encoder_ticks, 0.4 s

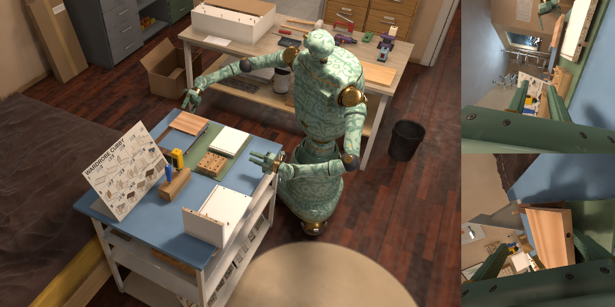R joints 56 55 -51 51 -54 47 -4, 669 -465 85, 78 46 -43, -37 -22 -90, 110. L joints 59 45 -80 89 18 29 113, 574 86 121, 49 -87 3, 5 -1 -100, 34. Torso joints 270. Base. Camera 1448 1301 1562, -38 -62 -69, -85 52 0
2690,2674,1471,2625,1430,2580,2003,110,2723,2563,1141,3063,2256,2383,3332,34,270,0,0,2048

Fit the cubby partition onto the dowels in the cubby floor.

2632,2663,1557,2620,1507,2600,1893,110,2723,2564,1140,3063,2256,2384,3332,34,270,0,0,2048
